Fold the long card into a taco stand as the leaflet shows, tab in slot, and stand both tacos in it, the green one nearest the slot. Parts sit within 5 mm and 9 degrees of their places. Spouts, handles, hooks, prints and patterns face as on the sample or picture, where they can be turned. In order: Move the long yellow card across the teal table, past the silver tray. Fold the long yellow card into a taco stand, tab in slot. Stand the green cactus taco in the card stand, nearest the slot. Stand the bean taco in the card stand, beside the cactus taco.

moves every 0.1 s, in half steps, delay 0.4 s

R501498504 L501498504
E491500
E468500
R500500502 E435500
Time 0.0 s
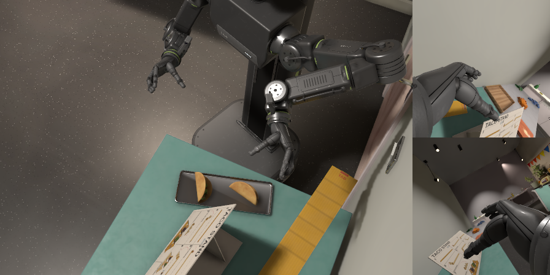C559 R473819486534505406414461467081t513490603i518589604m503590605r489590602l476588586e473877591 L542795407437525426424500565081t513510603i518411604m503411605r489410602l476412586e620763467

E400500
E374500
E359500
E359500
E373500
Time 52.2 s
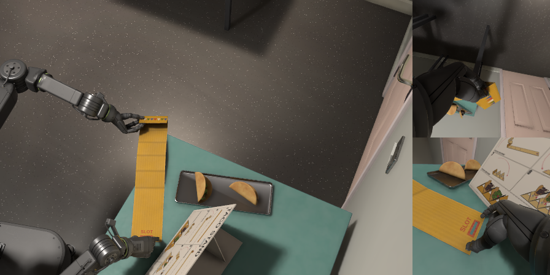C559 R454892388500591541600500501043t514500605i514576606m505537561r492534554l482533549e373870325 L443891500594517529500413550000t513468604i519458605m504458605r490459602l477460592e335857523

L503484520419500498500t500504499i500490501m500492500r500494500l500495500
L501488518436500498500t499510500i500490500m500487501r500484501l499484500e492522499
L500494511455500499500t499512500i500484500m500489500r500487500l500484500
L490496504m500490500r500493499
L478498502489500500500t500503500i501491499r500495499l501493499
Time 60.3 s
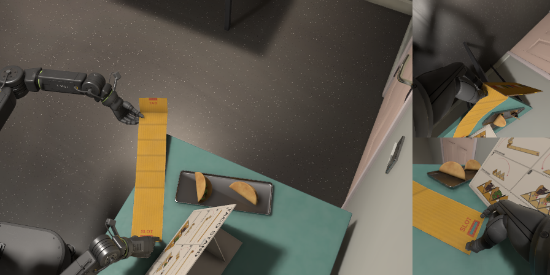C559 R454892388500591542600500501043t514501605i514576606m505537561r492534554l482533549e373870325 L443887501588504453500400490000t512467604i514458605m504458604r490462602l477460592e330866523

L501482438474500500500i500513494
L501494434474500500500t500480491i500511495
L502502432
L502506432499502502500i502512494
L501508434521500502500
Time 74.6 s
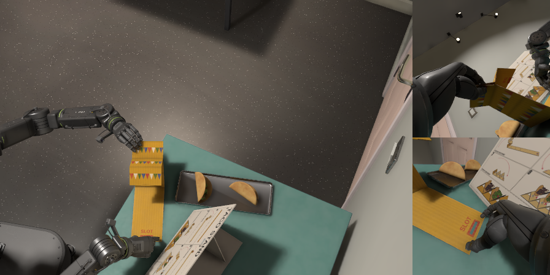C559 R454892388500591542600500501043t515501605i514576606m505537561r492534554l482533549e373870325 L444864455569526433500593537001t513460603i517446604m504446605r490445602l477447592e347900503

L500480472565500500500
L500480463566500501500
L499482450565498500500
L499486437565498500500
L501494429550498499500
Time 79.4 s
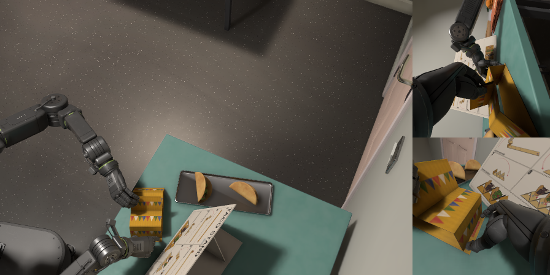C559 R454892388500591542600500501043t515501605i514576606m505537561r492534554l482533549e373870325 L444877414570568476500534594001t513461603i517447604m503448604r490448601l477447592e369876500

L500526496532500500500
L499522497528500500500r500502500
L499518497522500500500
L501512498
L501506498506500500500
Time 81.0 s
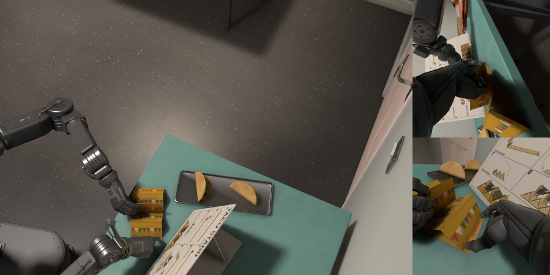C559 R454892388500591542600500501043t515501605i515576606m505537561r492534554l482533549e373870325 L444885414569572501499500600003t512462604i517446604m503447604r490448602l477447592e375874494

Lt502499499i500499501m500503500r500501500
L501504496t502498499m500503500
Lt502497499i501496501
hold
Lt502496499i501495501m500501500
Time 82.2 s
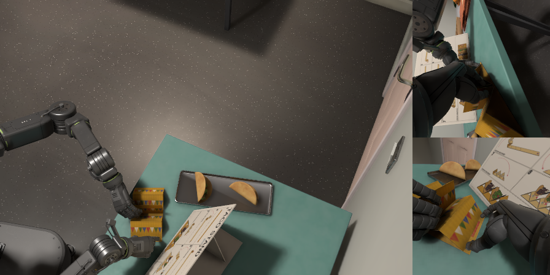C559 R454892388499591541600500501043t514501605i514576606m505537561r492534554l482533549e373870325 L444888413559581501499500600011t514469603i517445603m503445604r490443602l477440592e378874491

L500504504t500510501i502486499
L501506507t500508501i501495500
L501506507t500505501i501503500
Lt500505501i501505500
Li500505500
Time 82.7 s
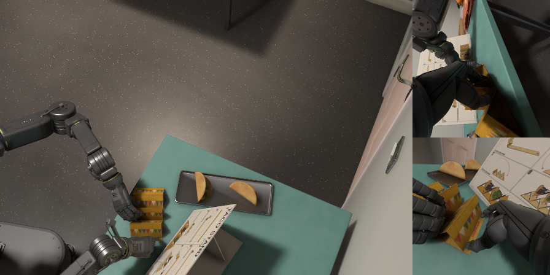C559 R454892388500591542600500501043t515501605i515576606m505537561r492534554l482533549e373870325 L444888412559581498499503600034t512480603i517429605m503437606r490437602l477435592e378874491

R499522502 L502504505500500500500t501505501i500505500
Li500505500
Lt501501501i500501500r500503500l500503500
L502502501t502496500i500503500m501503499
Lt502491499i500506500m501504499
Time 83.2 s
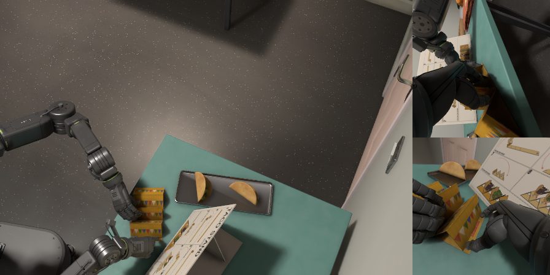C559 R454892388500591542600500501043t515501605i515576606m505537561r492534554l482533549e373870325 L444888412559581498500503600032t511479603i518432605m503436606r490437602l477435592e377874492

Lt502491498i500507499m501505499
Lt501492498i500507499m500506499r500502500l500502500
Lt500494499i500507499m500506499r500503500l500504500
L500500500i500506499r500503500
Lt500497499i500506499m500504499r500503500l500503500
Lt500496499i500506499m500505499l500502500
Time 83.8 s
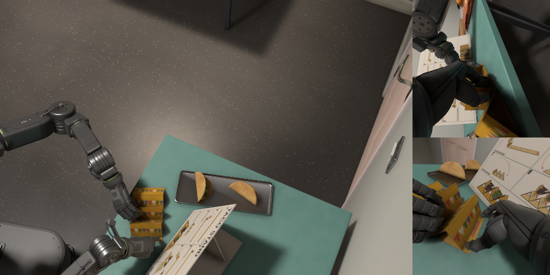C559 R454892388500591542600500501043t515501605i515576606m505537561r492534554l482533549e373870325 L444888412559581498500503600023t513472603i518436605m503438605r490440602l477438592e377874492

Lr500502500
L501502503t500497499i500504500m500503500
L502504505t500499500i500501500m500501500r500499500
Lt500501500i500499500m500499500l500499500
L502506505i500499500m500498500r500498500l500498500
Lt500502500i500499500r500498500l500497500
Lt500503500i500498500m500498500r500497500l500496500
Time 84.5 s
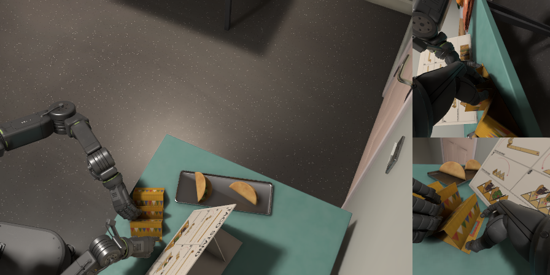C559 R454892388500591542600500501043t515501605i515576606m505537561r492534554l482533549e373870325 L444888412559581498500503600016t513469602i518439605m503442605r490445602l477443592e377874492

Lt500509501i500495500m500495500r500492500l500492500
Lt500518502i500488500m501489499r500489500l500487500
L502500501t500517502i500488500m501488499r500490500
Lt500519502i500489500m500495500
Lt500521501i500491499r500497500
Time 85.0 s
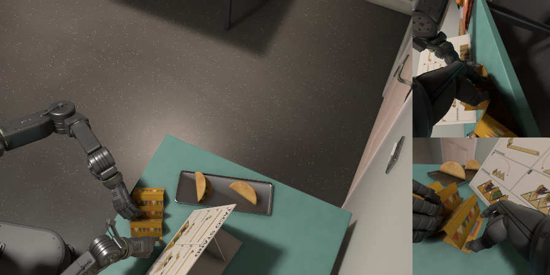C559 R454892388500591542600500501043t515501605i515576606m505537561r492534554l482533549e373870325 L444888412559581498500503600021t513471602i518435605m503438605r490441602l477440592e377875492

Lt501522500i500491499
Lt502522500m500501500
Lt503522499i501491499
Lt504520499
Lt505519498i501491499
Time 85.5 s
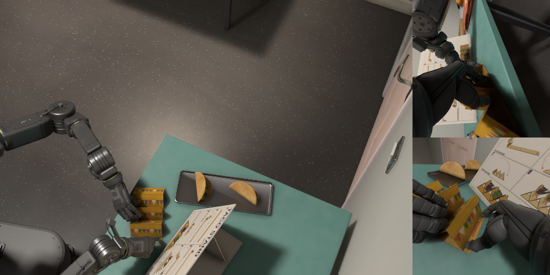C559 R454892388500591542600500501043t515501605i515577606m505537561r492534554l482533549e373870325 L444888412559581498500503600041t511481604i517427606m503428605r490429602l477427592e377874492

L504510501t504506500i501501500
L503510499t503494501i500503500m500502500
Lt503483500i500508500m500505500
Lt503477497i500511499m500507499
L500500500t502480496i500511499
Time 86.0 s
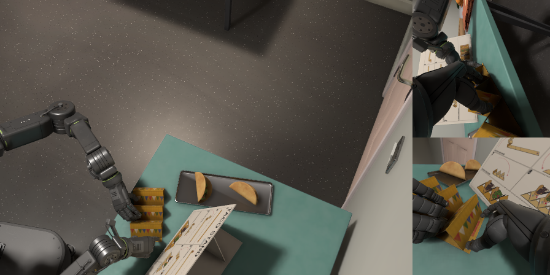C559 R454892388500591542600500501043t515502605i515577606m505537561r492534554l482533549e373870325 L444887412559581498500502600056t510495604i517425606m503428605r490429602l477427592e377874492

L500498500t500510500i500496500m500496500
L499500502t500516501i500494500
Lt501517500i500493500
Lt501507500i500497500
Lt501506500i500499500
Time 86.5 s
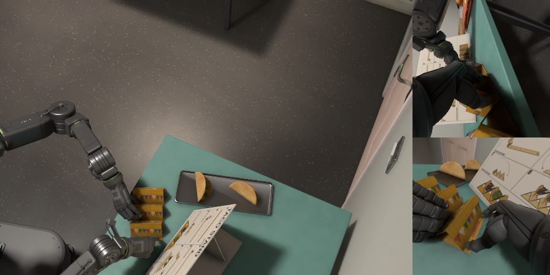C559 R454892388500591542600500501043t515501605i514576606m505537561r492534554l482533549e373870325 L444888413559581498499503600033t512480604i517434605m503435604r490429602l477427592e377875492

hold
Lt501506500
hold
L502500501i501500500
L502500501497500501500t502506500
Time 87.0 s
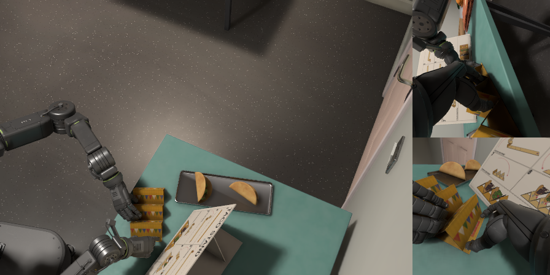C559 R454892388500591542600500501043t515501605i515576606m505537561r492534554l482533549e373870325 L444888413559581498500503600050t512491604i517429605m503429605r490429602l477427592e377875492

L501494503496500500500
L501486503
L501476503
L502468501t501505499i499500500
L501462498
L501460498t499498500
L501462498t499496500
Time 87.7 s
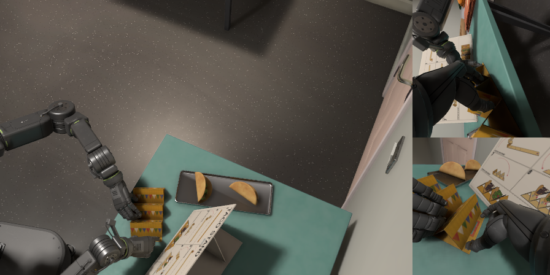C559 R454892388500591542600500501043t515501605i515576606m505537561r492534554l482533549e373870325 L444887413559581496500505600052t513494605i518429605m503429605r490429602l477427592e377875492

L500470500
L500478500
hold
hold
hold
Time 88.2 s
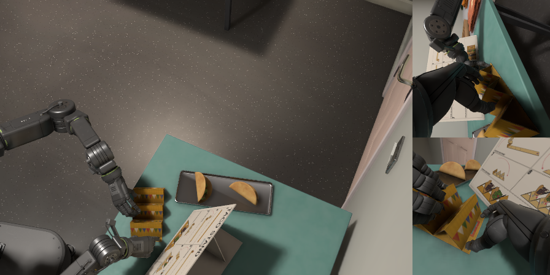C559 R454892388500591542600500501043t515501605i515576606m505537561r492534554l482533549e373870325 L444879413559581496500505600053t513494604i517429605m503429605r490429602l477427592e378872492

hold
R498510499t497502500i498499500 L493490501502500501500
R500494496t497499500i498502500r500500501 L481476505504500500500
R500468489t497497500i498504500m500500501l501500501 L463456511
R500442478t498496500i498505500r500500501 L451442515502500501500
R496408468e504444484 L455436516486496507500
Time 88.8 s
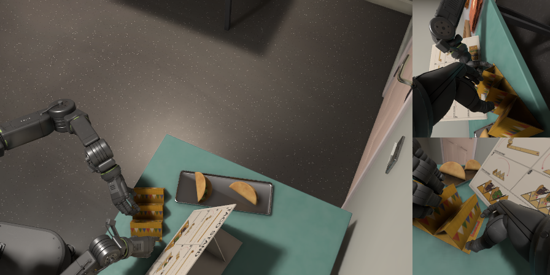C559 R454892388500591542600500501043t515501605i515576606m505537561r492534554l482533549e373870325 L444877413559581496500505600052t513493604i517429605m503429605r490429602l477427592e379870491

R493392458e503426477 L469438518470492516500
R490382459496500499500 L493450517452486522500
R487380467491498494500e498416484 L509462516443484524500
R474378494481496484500e493408486 L516468515439484527500
R458384518471496475500e487396488 L517472516438482527500
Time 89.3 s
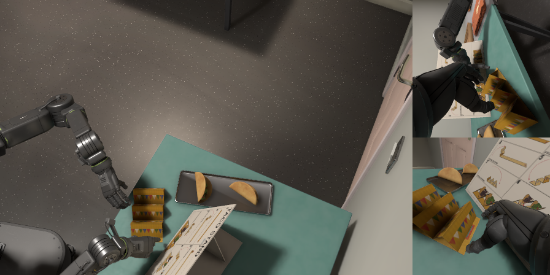C559 R455882385499591541600501501049t512497605i512581606m505537562r492534555l483533550e373866323 L437867416557582495498507600052t513493604i517429605m503429605r490429602l477427592e377867494

R443408540461494467500e482396491 L518472514438482527500
R435440549458494466500e478400495 L518474514438482525500
R437486548459494468500e482424501 L516476513443484523500
R444524542466496473500e490456504 L513480510451486519500
R457542532473496481500e497482507 L510484506462490515500
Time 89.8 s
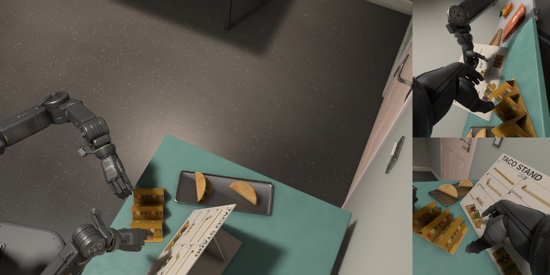C559 R450858382507595530600492503049t512497605i512581606m505537562r492534555l483533550e372847319 L438860418544584467483544588052t513493604i517429605m503429605r490429602l477427592e373869499

R469540524481498488500e499488508 L507488503472492510500
R482526512490498494500e501490509 L504494501484496507500
R490512504
hold
L496498499
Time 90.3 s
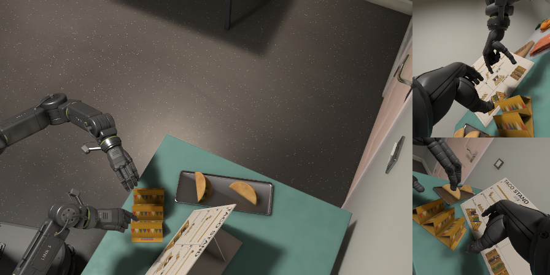C559 R440858390526596506596473510049t512497605i512581606m505537562r492534555l483533550e369833319 L441855420536573442467568565052t513493604i517429605m503429605r490429602l477427592e369875501

hold
hold
hold
hold
L494496498
hold
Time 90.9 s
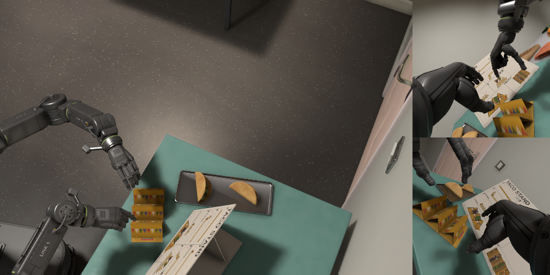C559 R439860391528596503595472512049t512497605i512581606m505537562r492534555l483533550e369831319 L442855420536571439464570561052t513493604i517429605m503429605r490429602l477427592e368876501

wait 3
Rm500500501
Rt500498500i502502500m500500508
Rt500496499i504505499m499509526
Rt500494499i506506499m499533539
Rt500494499i505505499m500545533
Rm501541515
Rm501524502
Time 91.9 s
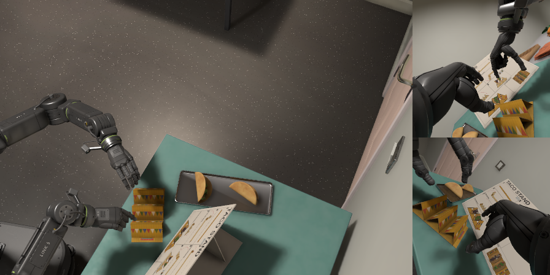C559 R439860391528596503595472512050t512497605i513582606m505537565r492534555l483533550e369831319 L441854420536571439464570561052t513493604i517429605m503429605r490429602l477427592e368876502

Rm501511499
hold
hold
B502502500
B508509500
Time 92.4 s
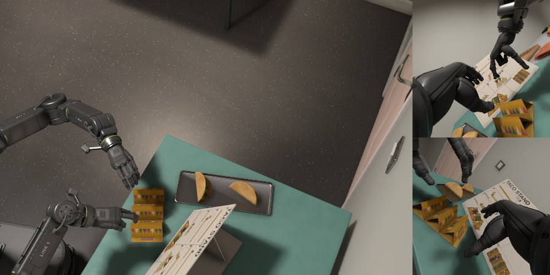C559 R439860391528596503595472512081t512490603i519589604m505586606r492534555l483533550e369831319 L441854420536571439464570561052t513493604i517429605m503429605r490429602l477427592e368876501

B516518499
B525528499
B532536499
B538542498
L497500501 B542546498
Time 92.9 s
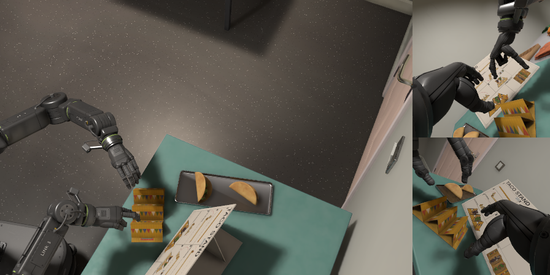C559 R440860392528596503595472512081t512490603i519589604m505590605r492534555l483533550e370831321 L443854421536571439464570562052t513493604i517429605m503429605r490429602l477427592e370876503

B544549498
B544550498
B544549498
B542546498
B538542499
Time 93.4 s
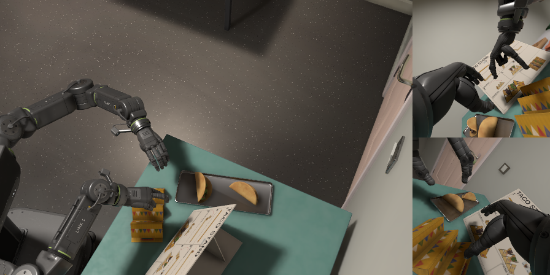C559 R463860409528596503595472511081t512490603i519589604m505590605r492534555l483533550e390832336 L465854438535571439465570562052t513493604i517429605m503429605r490429602l477427592e390876518

B532536499
B525528499
B517519499
B509510499
hold
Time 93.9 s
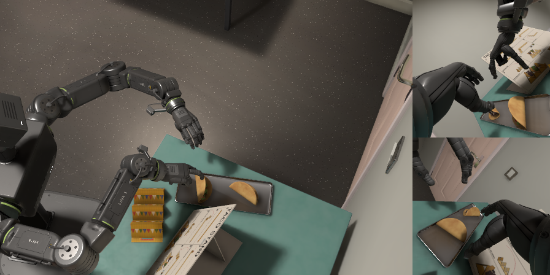C559 R488861429527596503596472511081t512490603i519589604m505590605r492534555l483533550e415831356 L491855457535571439465570562052t513493604i517429605m503429605r490429602l477427592e417876538

hold
hold
hold
R502504501t500502501m500499500
R500518500t500510501i501494501m500494500
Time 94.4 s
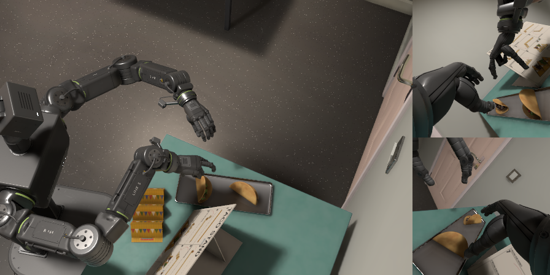C559 R495860434528596503595472510081t512490603i519589604m505590605r492534555l483533550e424831363 L498854462535571439465570562052t513493604i517429605m503429605r490429602l477427592e427876545

R499536497501500498500t500515501i501489501m500488500
R500556500t500511500i500488500m500488500
R502566501i500489500m500488500
R502562501501500498500t501502499i500496500m500495500
R500550500t500503499i500495500m500495500
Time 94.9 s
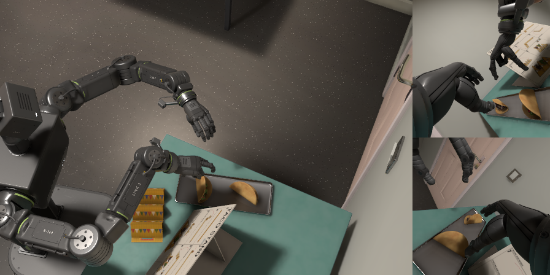C559 R495862434528596503596472510078t512494604i520584605m505586605r492534555l483533550e424832363 L498855462535571439465570562052t513493604i517429605m503429605r490429602l477427592e426876545

R498530499t500498500i500499500m500498500
Rt500498500i500499500r500500499l500500499
Rt500502500i500498500m500498500r500500501l500499500
Rt500502500i500498500r500500501
Rt500502500
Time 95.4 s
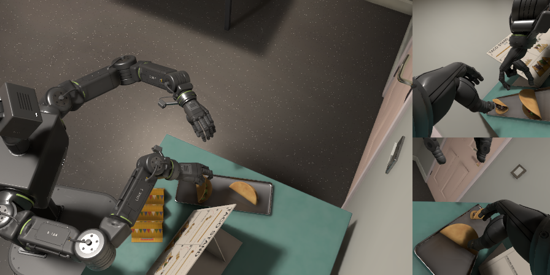C559 R496874434529596503595471510054t513505605i520571605m505572605r492534555l483533550e426838362 L498854462535571439465570562052t513493604i517429605m503429605r490429602l477427592e426876545

Rt500502500
hold
Rt500503500
R499504497t500499500m500499500r500500499l500501500
R501514498t500499500i500499500l500501499e500502500
R503530497t500501500i500500499l500501500
R505542498t500500499i500499500
R507546498501500498500i500501500l500500499
R507544498m500501500l500499500
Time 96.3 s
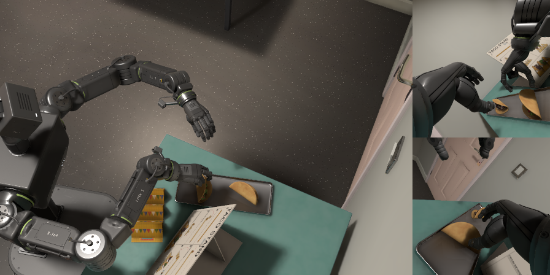C559 R496875434529596503595471510049t513508605i520570605m505570605r492534556l482532550e426840362 L498854462535571439465570562052t513493604i517429605m503429605r490429602l477427592e426876545

R504536500t500502500
R501526498
R500516500
R498506499
hold
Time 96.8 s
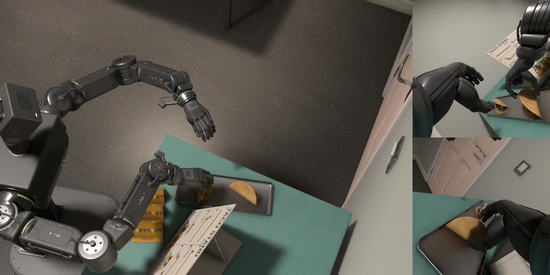C559 R498883434529596503595471510050t513507604i520569605m505569605r492534555l482533549e427843362 L498854462535571439465570562052t513493604i517429605m503429605r490429602l477427592e427876545

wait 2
R499500497
R499504497
R499506497
R496506499
R496506499
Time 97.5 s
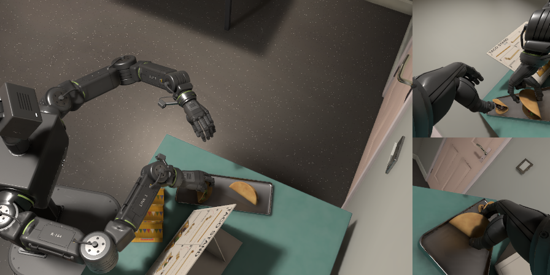C559 R498887434529596503595470510048t513509604i520570605m505570605r492534555l482532550e427846363 L498854462535571439465570562052t513493604i517429605m503429605r490429602l477427592e426876545

R496506499
R498506499
hold
R498500499
hold
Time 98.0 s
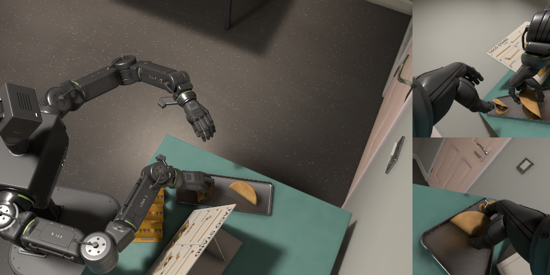C559 R498888434529596503595470510048t513509604i520570605m505570605r492534555l482532550e427846363 L498854462535571439465570562052t513493604i517429605m503429605r490429602l477427592e427876545

hold
Rt500505500i500495500m500495500
hold
Rt500505500i500495500m500495500
Rt500501500i500499500m500499500
Rt500506500i500498500m500498499
Rt501511499i499496500m500496499r500500497l501500498
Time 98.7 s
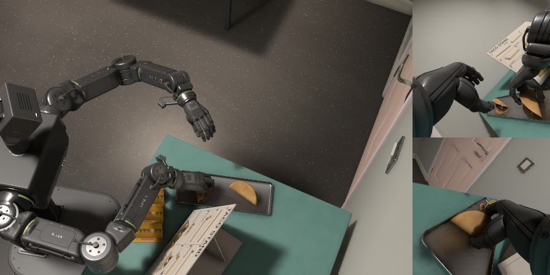C559 R498889434529596503595470510043t513511604i520568605m505568605r492534555l482532550e427847363 L498854462535571439465570562052t513493604i517429605m503429605r490429602l477427592e427876545

Rt501512498i499495499m500495498
R499500497t501512498i499493499m500493499
Ri500492499r500500498l501500498
Ri500493499r500500498
Rt500512498r500500498l500500498
hold
Rr500500498l500500498
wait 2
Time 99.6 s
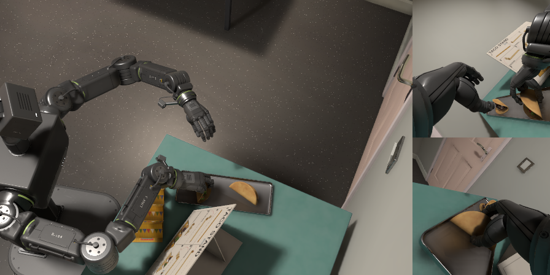C559 R498889434529595503595470510038t513514604i520565605m505565605r492534551l483532546e427847363 L498854462535571439465570562052t513493604i517429605m503429605r490429602l477427592e427876545

R498490499r500501498l500501499
R498476499
R498454499e496470500
R496434499500498500500
R493412497502494501500t501512498r499501499l500501499
R488398493503490499500
R473414481505476498500
R454444469507458492500
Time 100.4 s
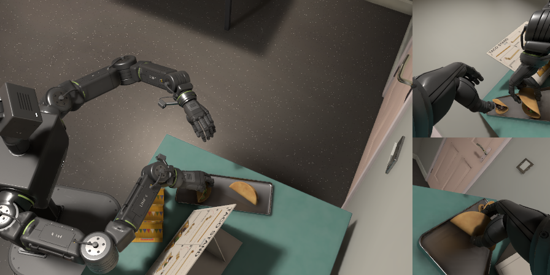C559 R498886434529596503595470510038t512514604i520565605m505565605r492534548l482533544e427845363 L498855462535571439465570562052t513493604i517429605m503429605r490429602l477427592e427876545

R440474460510446491500e448512396
R434488455512440490500e440522393 L497498497
R431492456512438490500e436524400
R430494458512436490500e434524410
R431494456512436490500
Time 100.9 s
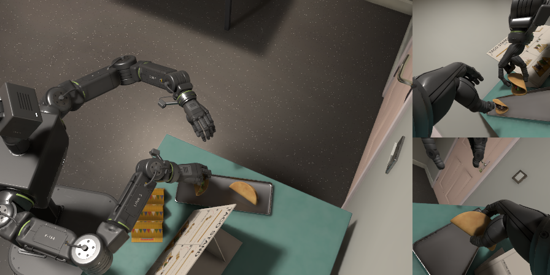C559 R495869432530595509593469521038t513514604i520565605m505565605r491535547l482534543e423838356 L498854462535571439465571562052t513493604i517429605m503429605r490429602l477427592e427876545

R433494457514436491500
R436494456514438491500
R437492457514438491500
R437492458512438490500
R435492458512436490500
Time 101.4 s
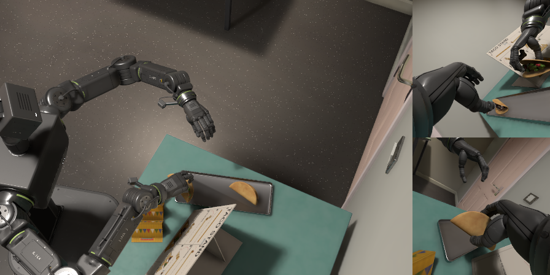C559 R481867424528591529573460555038t513514604i520565605m505565605r491535547l482534543e410842336 L498854462535571439465570562052t513493604i517429605m503429605r490429602l477427592e426876545

R434492460514436491500
R434492460514436491500
R440494462514440491500
R445496466512446492500
R458512475509458493500
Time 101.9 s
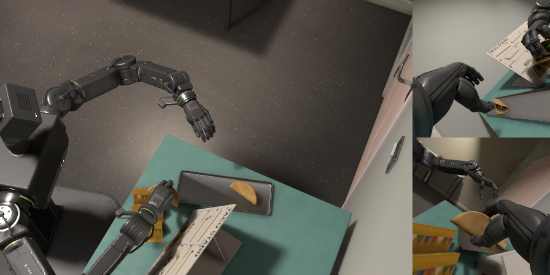C559 R468866416518587546541450577038t513514604i520565605m505565605r491535547l482534543e401854326 L498854462535571439465570562052t513493604i517429605m503429605r490429602l477427592e426876545

R470530484506472496500e496522500
R484542492503484499500e496520500
R491540496
R496528499
hold
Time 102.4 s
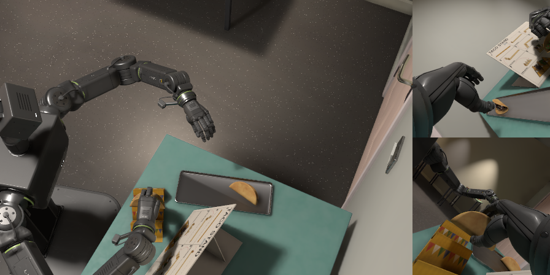C559 R456865409503581558505442581038t513514604i520565605m505565605r491535547l482534543e398864325 L498854462535571439465570562052t513493604i517429605m503429605r490429602l477427592e426876545

hold
hold
hold
R498500499
R499504502
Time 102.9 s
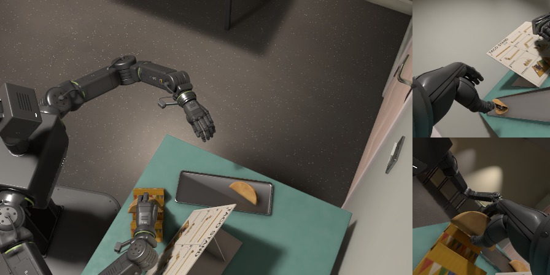C559 R454872408499581559499441581038t513514604i520565605m505565605r491535547l482534543e397868325 L498854462535571439465570562052t513493604i517429605m503429605r490429602l477427592e426876545

R499508502
R501510503499502502500
R501510503
R501510503
R499512502498502499500
R499512502
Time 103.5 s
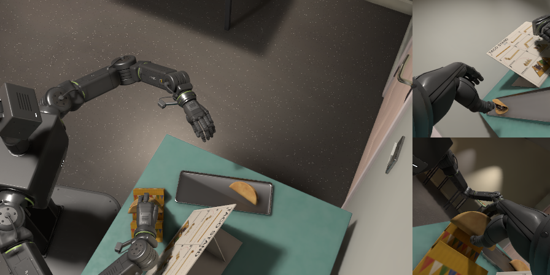C559 R455873408499581559499441581038t513514604i520565605m505565605r491535547l482534543e397868325 L498854462535571439465570562052t513493604i517429605m503429605r490429602l477427592e426876545

R497512501
R498512499
R498510499
hold
hold
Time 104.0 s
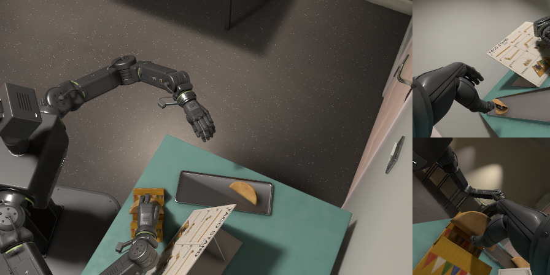C559 R455875409500581558501442581038t513514604i520565605m505565605r491535547l482534543e397869326 L498854462535571439465570562052t513493604i517429605m503429605r490429602l477427592e426876545

hold
R497500501t501511499i499495500m500495499r500501500l500501500
Rt501504500i500498500m500498500
Rt500499500i500501500m500501500r500499500l500499500
Rm500501500r500499500l500499500
Rt500499500i500502500m500502500
Rt500498500i500502500m500502500
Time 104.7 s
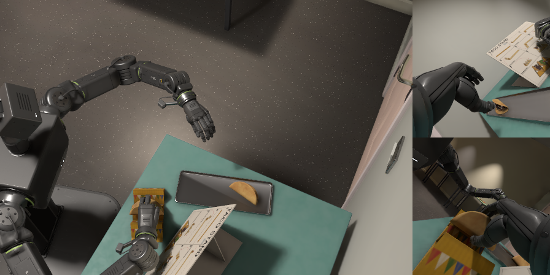C559 R455877409500581558501442581039t513514604i520565605m505565605r491535547l482535543e397870326 L498854462535571439465570562052t513493604i517429605m503429605r490429602l477427592e426876545

Rt500496500i500504500m500504500
Ri500503500
hold
Rr500501500
hold
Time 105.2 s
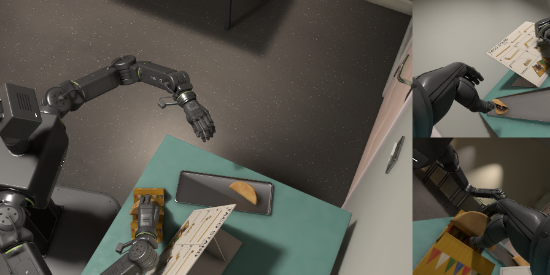C559 R455877409500581558501442581044t513511605i520567605m505567605r492535547l481534543e397870326 L498854462535571439465570562052t513493604i517429605m503429605r490429602l477427592e426876545

R498498499
R499496497
R500492496
R498488493r500499501l501500501
R497482490
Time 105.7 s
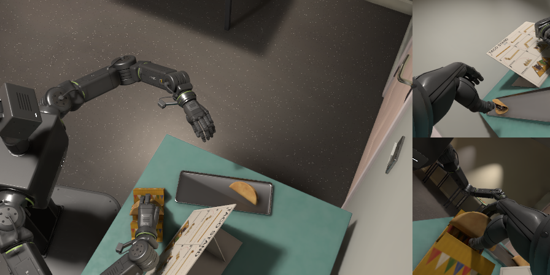C559 R455877409500581558501442581050t513508605i520570605m505571605r492535547l481534543e397870326 L498854462535571439465570562052t513493604i517429605m503429605r490429602l477427592e426876545

R498480489
R499476487r500500501l500500501
R499476487t500501500
R499472487
R498472489r500500502l500500501
